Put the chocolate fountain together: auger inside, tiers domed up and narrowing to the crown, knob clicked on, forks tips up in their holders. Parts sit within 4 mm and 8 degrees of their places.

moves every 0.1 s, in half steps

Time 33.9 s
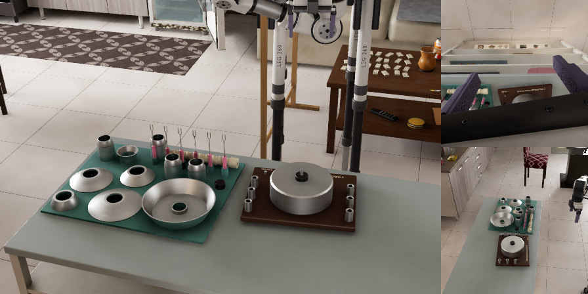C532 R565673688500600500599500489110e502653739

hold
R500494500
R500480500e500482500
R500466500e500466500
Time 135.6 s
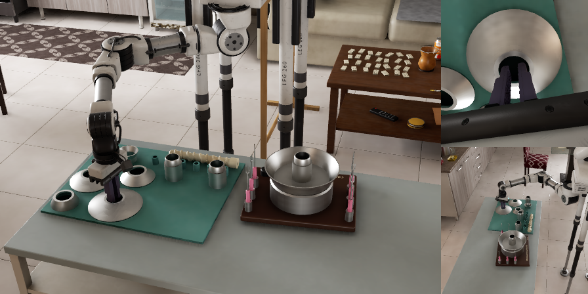C532 R419747587500600500449500414015e418678677

hold
hold
hold
R501484501
R504462501
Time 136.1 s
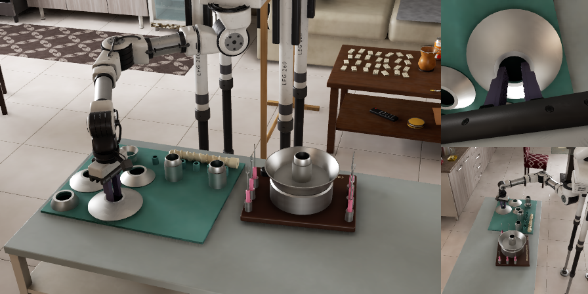C532 R420745588500600500449500414021e418677677

R513432501
R527414500
R552414500
R574424500
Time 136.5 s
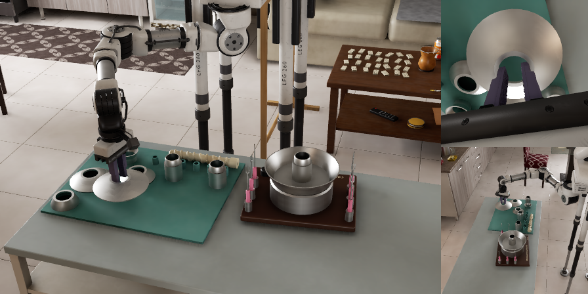C532 R427729587500600500449500414021e418669678

R593436500e508472486
R600446501
R605456499
R606460501
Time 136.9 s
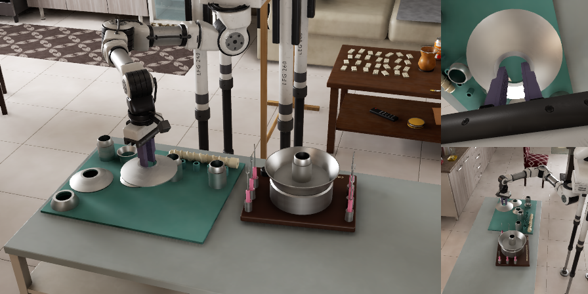C532 R448718587500600500449500414022e420663674

R608462502
R609462501
R609466501
R609470501
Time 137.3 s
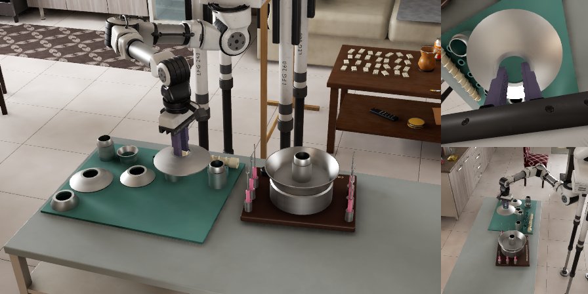C532 R471710587500600500449500414021e425657666

R609472501
R610474499
R612478500
R612482500
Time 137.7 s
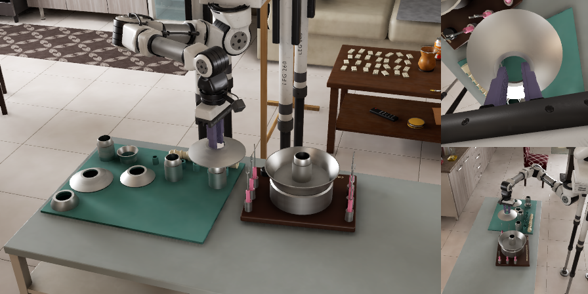C532 R495705587500600500449500414021e433653656

R612484500
R613486499
R615490500
R615494500
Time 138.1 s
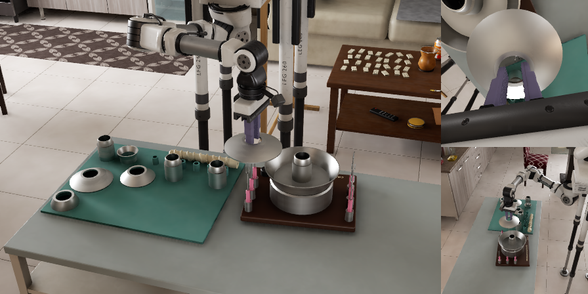C532 R519703587500600500449500414021e445649643

R613496502500498500500
R612498500
R605504499500500500500
R591512500
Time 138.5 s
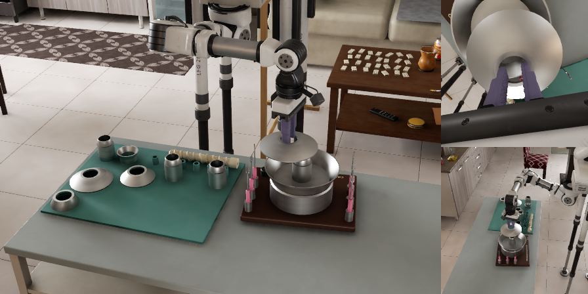C532 R541703586500600500450500414021e461647632

R562532501
R535550500
R514552500
R504540501
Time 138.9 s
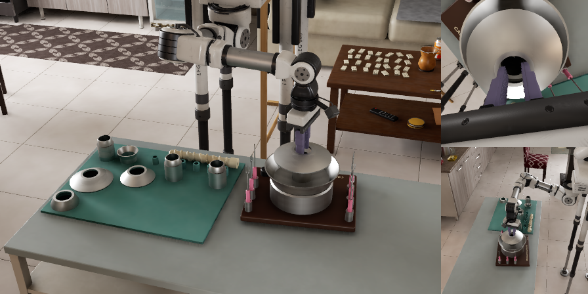C532 R548713586500600500450500414021e468651627

R500520500
hold
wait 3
R499502501
R500506503
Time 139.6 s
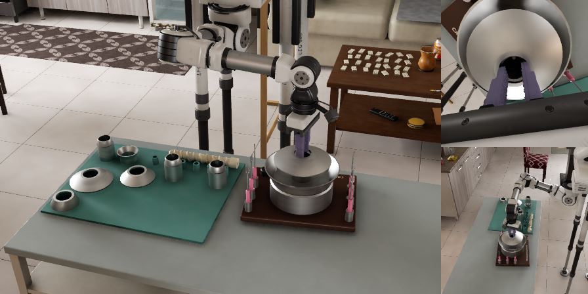C532 R548714586500600500450500414022e467652627

R500510503
R501512501
hold
hold
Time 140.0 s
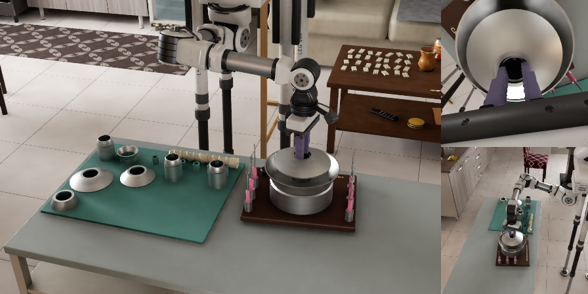C532 R548716587500600500450500414021e467653627

R500504500501500499492
hold
hold
hold
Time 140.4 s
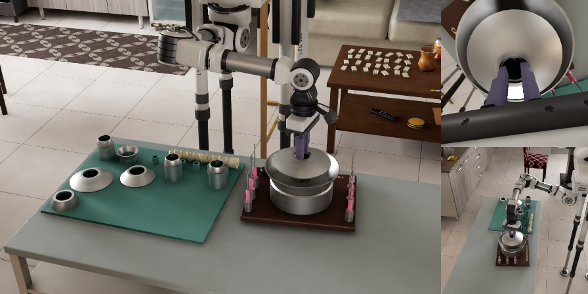C532 R548716587500600500450500414014e467653627

hold
hold
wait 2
R499486501
R494468503500500500509
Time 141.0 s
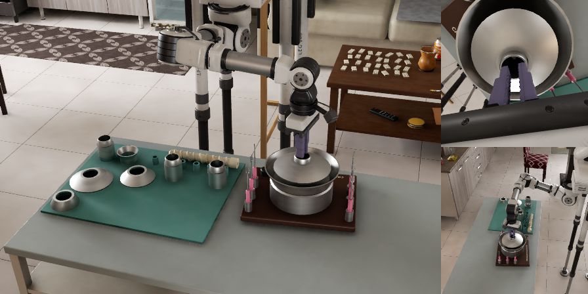C532 R548714587500600500450500414013e467653627

R475458509
R453462519501500501518
R423478527
R403494533500500500510
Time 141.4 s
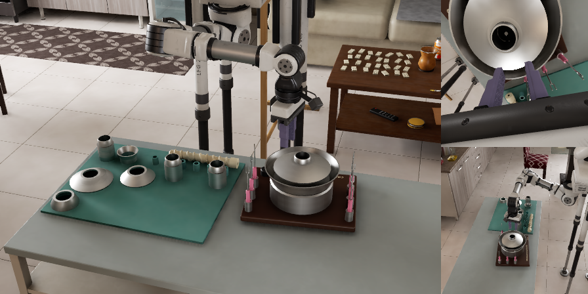C532 R536708591500600500450500414038e459649633

R394506538
R392508539500500500509
R392510539
R392512539501500501510e419520581
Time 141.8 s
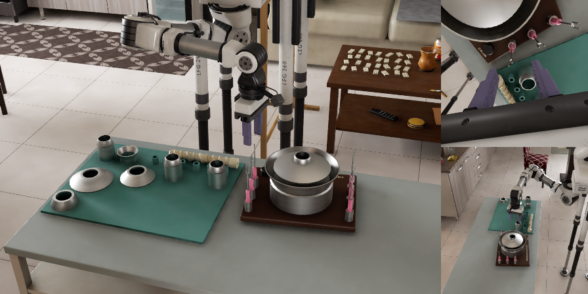C532 R513710599500600499450500414057e440650648

R392516539e428522583
R394518538501500501505
R394520538
R394522538
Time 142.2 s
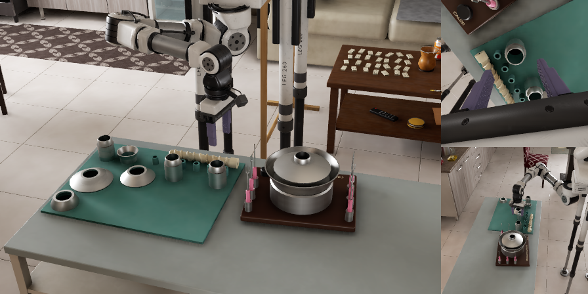C532 R491713608500600500450500414066e426654667

R394524538
R395526536
R397528537
R401532536
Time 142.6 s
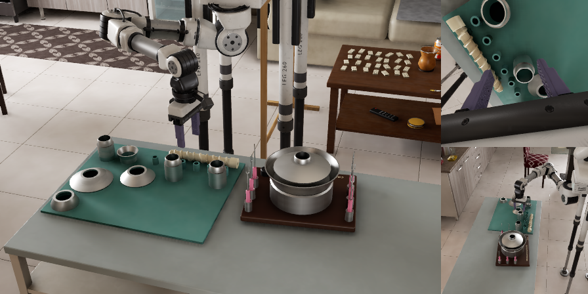C532 R472718615500600500450500414066e417659687

R418540530
R440548520500500500500
R468546511
R489536503
